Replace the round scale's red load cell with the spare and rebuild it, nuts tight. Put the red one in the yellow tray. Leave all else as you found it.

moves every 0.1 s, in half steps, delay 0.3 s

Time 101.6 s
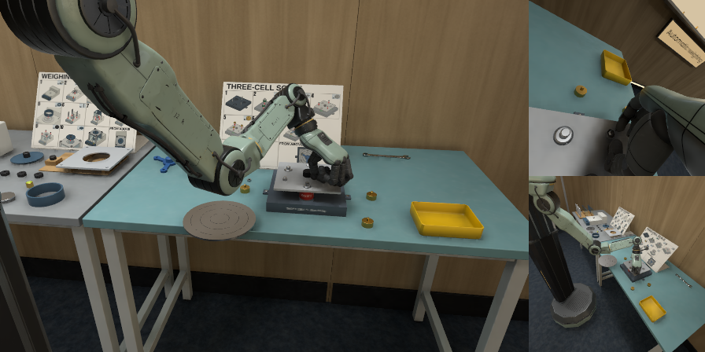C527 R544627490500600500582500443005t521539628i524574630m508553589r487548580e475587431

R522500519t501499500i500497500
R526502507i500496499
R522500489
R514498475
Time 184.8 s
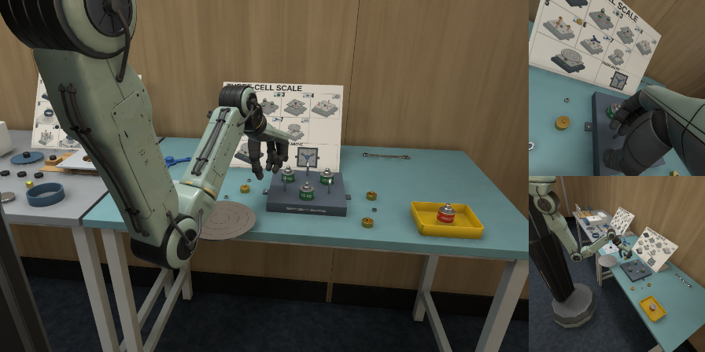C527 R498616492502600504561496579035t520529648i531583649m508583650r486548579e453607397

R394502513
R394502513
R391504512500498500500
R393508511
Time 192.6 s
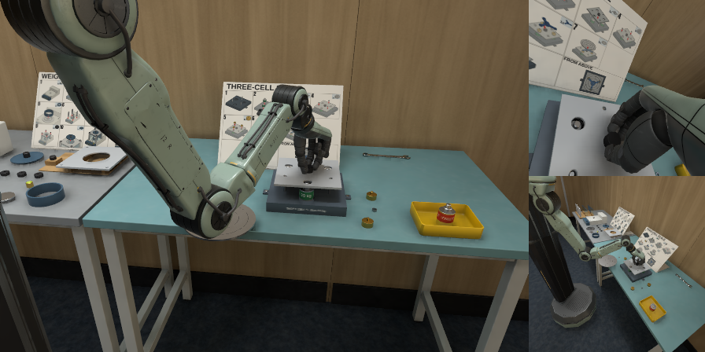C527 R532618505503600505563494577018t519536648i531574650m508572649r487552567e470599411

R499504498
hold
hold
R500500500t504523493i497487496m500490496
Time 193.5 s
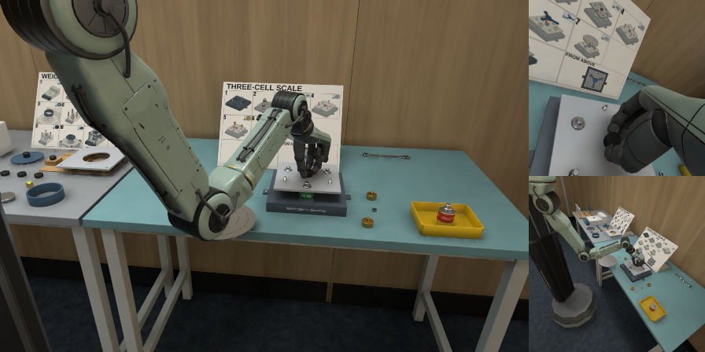C527 R532621505503600506563494577019t519535648i531574651m508573650r487552567e469600411

Rt500498500i500503500m500503500
Rt500494500i500508500m500509500r500498503
Rt500492500i499509499m500512499r500497507
Rt500495501i499506500m500508500r500497509
Rt500497500m500502500r500498508
Rr500499505
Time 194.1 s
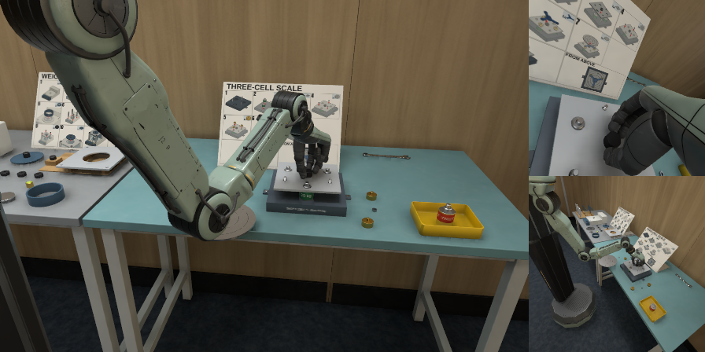C527 R532622505503600506563494577027t519532648i531579650m508577650r487552568e469600410

Rt501499500i500499500r500500503
Rr500500502
R500498500
R500492500
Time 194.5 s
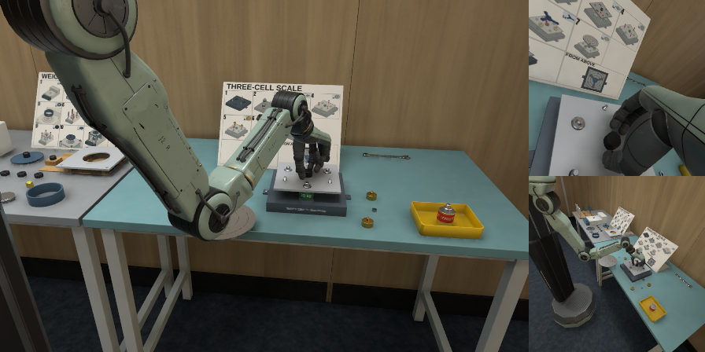C527 R532621505503600505563494577038t519527648i531585650m508584650r487548578e469600411

R500486500
R500480500t500501500
R500478500t500502500
R500486500
hold
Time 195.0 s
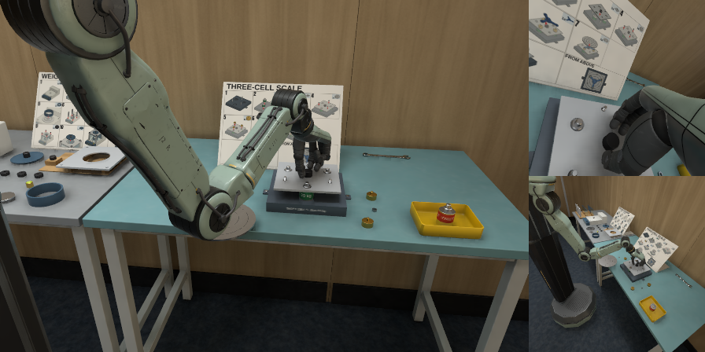C527 R532620505503600506563494577039t520526649i531584650m508584650r487548580e469600411

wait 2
Rt499496501i499506501m500496498
Rt499483502i496520502m499480484
Rt499471502i495532501m499469461
Rt501468499i493529498m500476454
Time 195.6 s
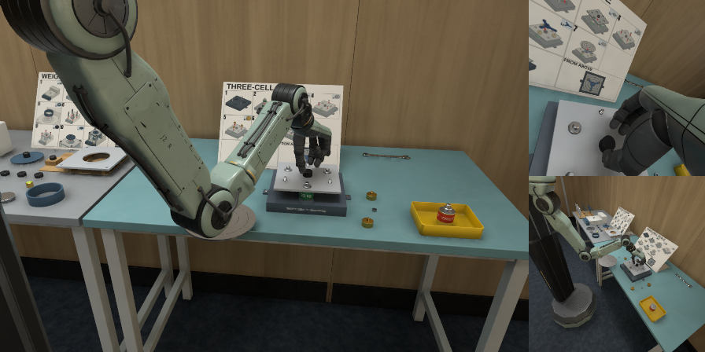C527 R532617505503600506563494577037t520528649i531584650m508584650r487548580e470599412

Rt501474497i493521496m501489463
Ri494510497m501498477
Rt500493498
Rm500500494
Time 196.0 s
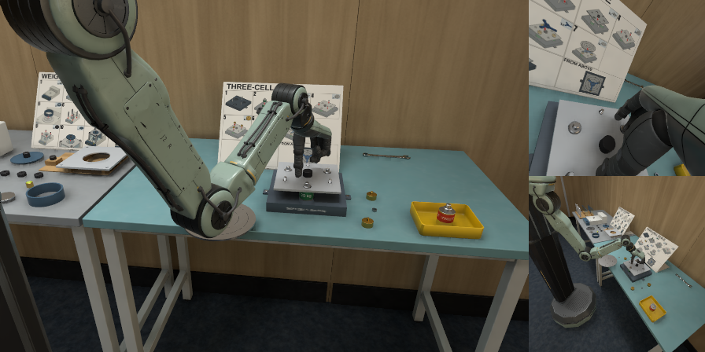C527 R532617505503600505563494577064t519501651i525615652m507554613r487548580e470599412

hold
hold
hold
hold
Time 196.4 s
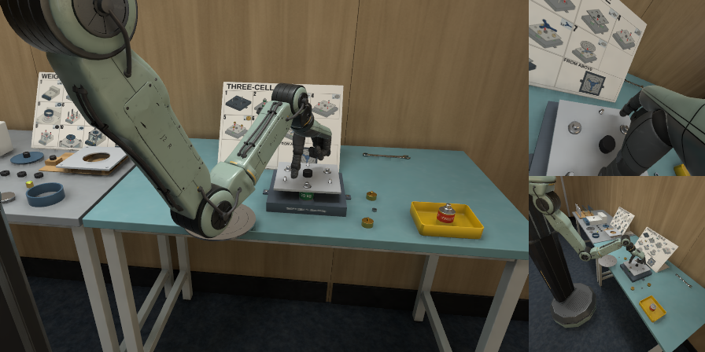C527 R532617505503600505563494577082t520487648i520625648m508552590r487548580e470599412

R481500496t500508501i500490502
R462500495t500511501i500487502
R455500494498500501500t500513501i500485501
R455498494498502501500t500512500i500488500
R453500495t500511500i500489499
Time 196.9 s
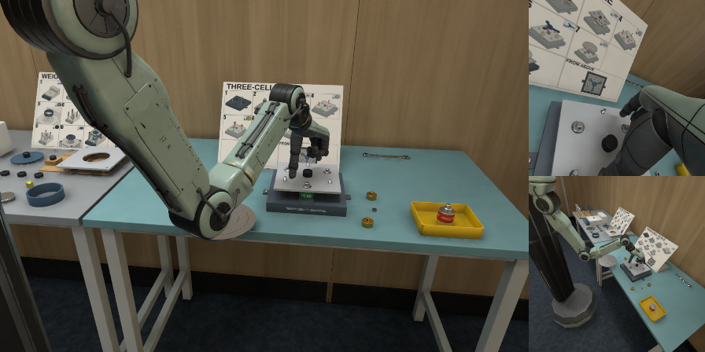C527 R530617505503600506563494577080t520488648i520623649m508553590r487548580e469600411

R454500496t500510499i500489494
R453500495499500503500t500510494i501489488
R453500495t501512486i502490484
R455502494498502501500t501511483i502491487
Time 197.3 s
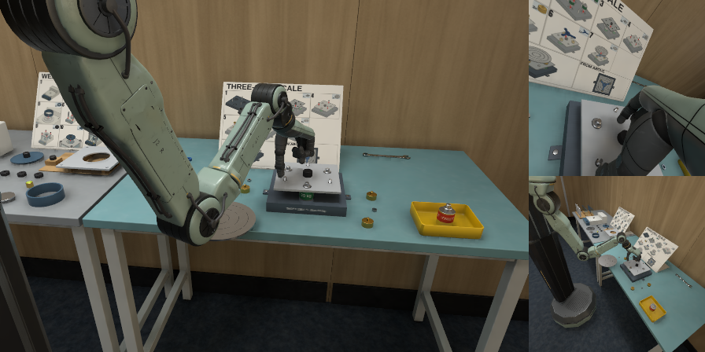C527 R520617503503600505564494577055t520504649i520605650m508553590r487548580e464602409

R453502495t501507486i501491492
R453502495498500501500t501506492i501491497
R455504494496500501500t501508497i501491499
R455506494t501510499i501495500
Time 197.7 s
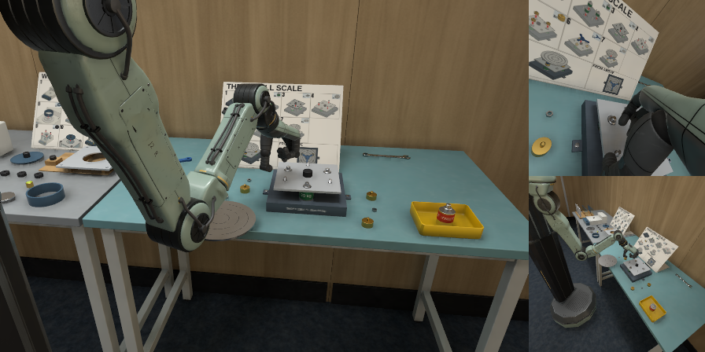C527 R508617502502600504564495576031t521521634i522589632m508553590r487548580e459604406

R454506496i500495500
R455508496499502503500t500506500i500496500
R455510494t500502500i500499500
R455510494498500501500t500500499i501495498m500500499r500500499
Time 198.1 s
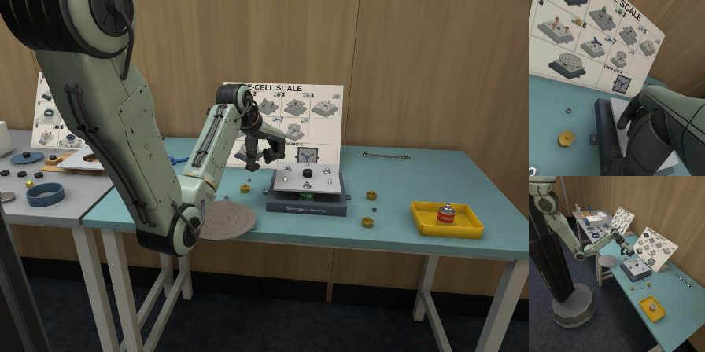C527 R498618501502600503565497576017t522530629i523580630m508553590r487548580e455605404

R455514496498500501500t500497500i500499500m501500500r500500501
R457518495t500501500m500500501
R459520494498500501500t500502500i500499500m500500501r500500501
R462526495498500501500t501509497i502492497m500500497r500500497
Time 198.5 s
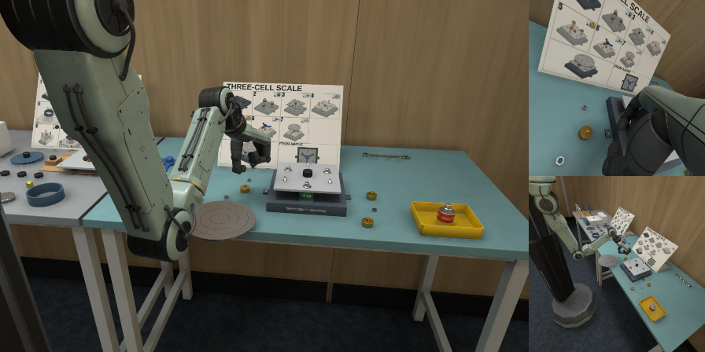C527 R488620500501600502565498576011t522533628i524576630m508553589r487548579e451606401

R464532497498502501500t500502500i500501500m500500499r500500499
R469536497t500501501m500500501
R477538496i499505502m500500502
R486540497499500503500r500500501
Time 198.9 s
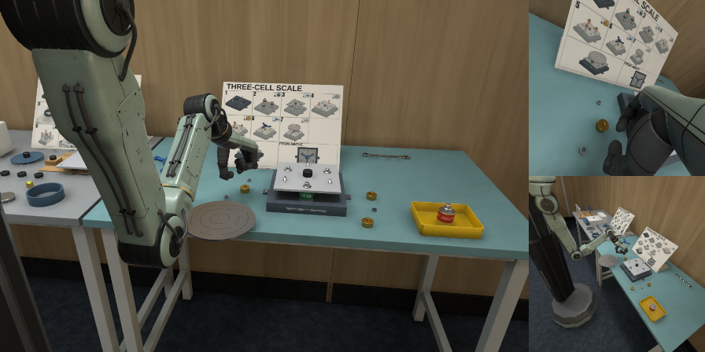C527 R479626499501600501566499575005t523538627i525571629m508553588r487548579e448607397

R491538499
R496524500
hold
hold
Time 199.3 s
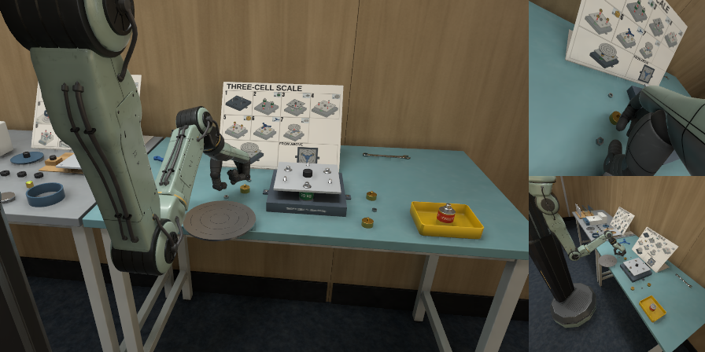C527 R474633498500600500566500575008t523537629i524576631m508553590r487548579e446608394

hold
R496512506
R494526511
R495528508
R497526503
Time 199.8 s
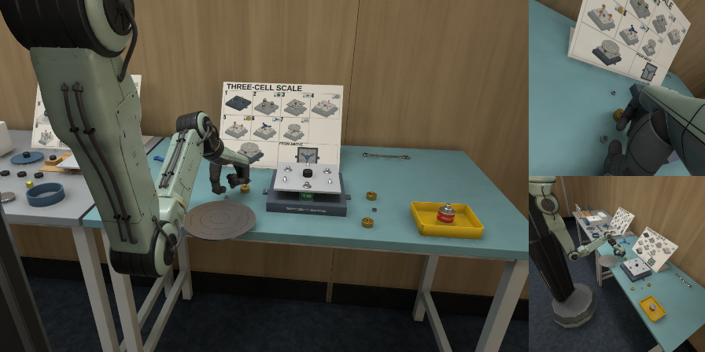C527 R474636498500600500566500575008t522537629i524576631m508553590r487548580e446609392

R498520501
R500514500
hold
R500502500
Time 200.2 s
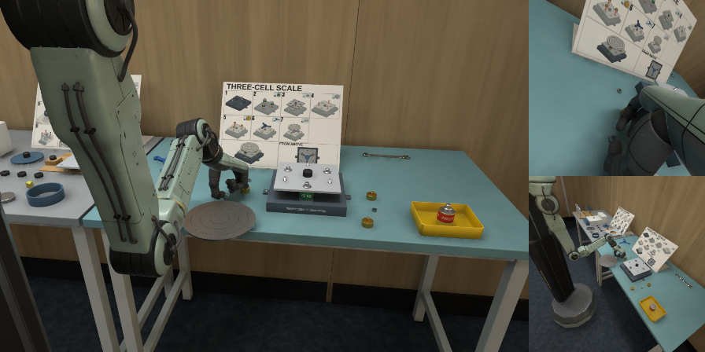C527 R473642500500600500566500575008t522537629i524576631m508553590r487548580e446609392

Rt500502500i500498500
Rt500505499i500495500
hold
Rt500503500i501495500
Rt500502500i501495500
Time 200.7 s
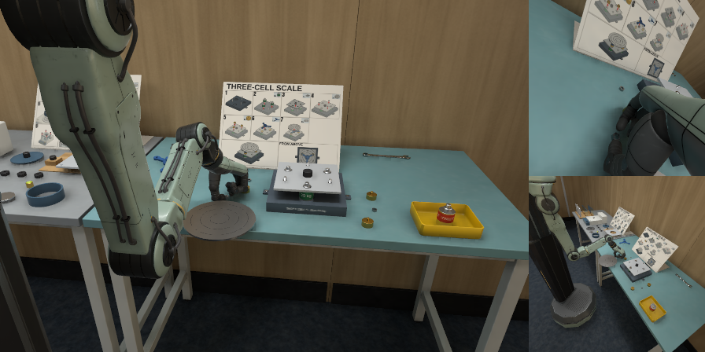C527 R472644500500600500566500575008t522537629i524576630m508553590r487548580e446609392

hold
Rt500498500i499500500
Rt500501498i500499498m500500498r500501498
Ri500498498m500499496r500500496
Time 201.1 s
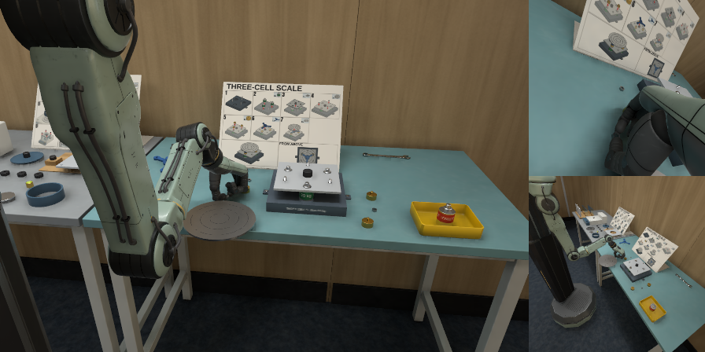C527 R472644500500600500566500575001t523541629i525570631m508553590r487548580e446609392

Rt500504499i500496499
Rm500500496r500500496
Rm500500496r500500497
Ri501497499m500500496r500500497
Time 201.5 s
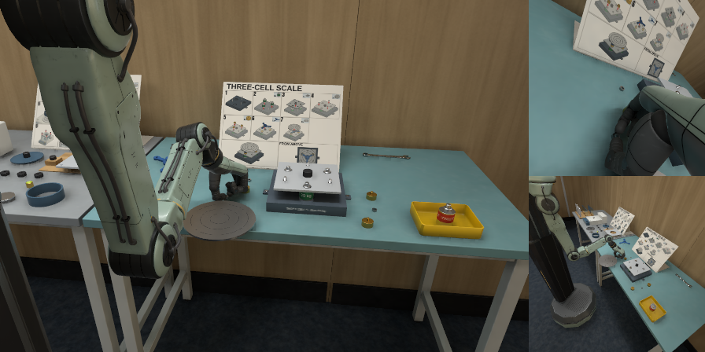C527 R472644500500600500566500575001t522541628i525569630m508552588r487549578e446609392

Rm500500496r500501497
Rm500500496r500501497
hold
R500496500m500501498r500501498
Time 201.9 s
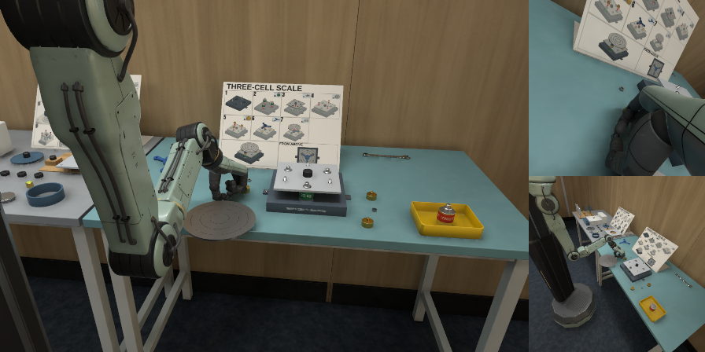C527 R472643500500600500566500575000t522541628i524568631m508552583r487548574e446609392

R500490500
R500486500
R500484500t501504498i500496498m500501499r500501499
R500476500
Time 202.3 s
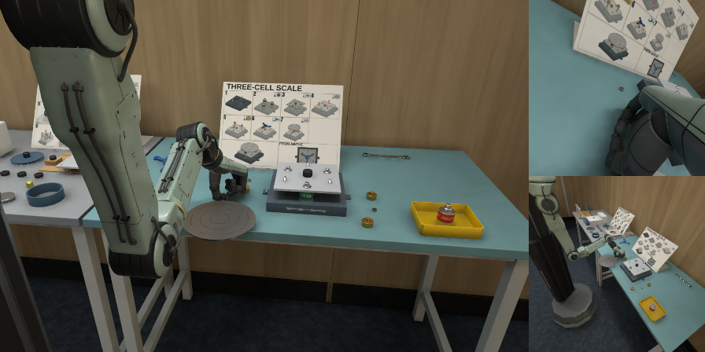C527 R472643500500600500566500575000t522542628i525568631m508552579r487550570e446609392

R500470500
R500480500
R500494500
hold
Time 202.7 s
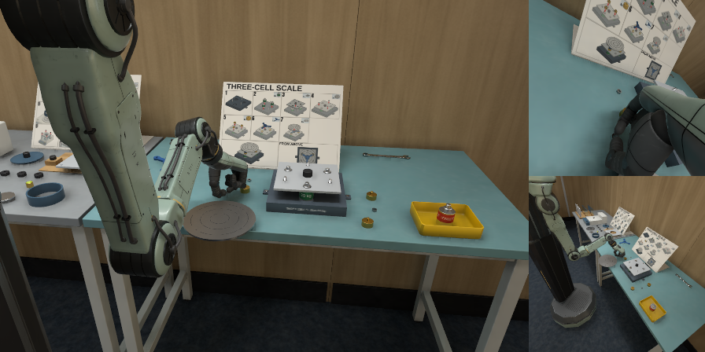C527 R472639500500600500566500575000t522542628i524568631m508554578r487551569e446609393

hold
R518486508500482500500
R535472514500464500500
R545466517500456500500
